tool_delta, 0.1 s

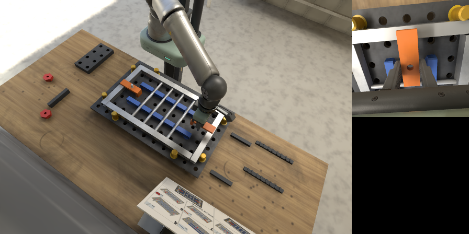R 147 696 368, 0 100 0, -54 0 -84, 30. Base. Camera 807, 6 87 49, 100 -7 0

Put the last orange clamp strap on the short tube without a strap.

R498500510500500500470 B500500500
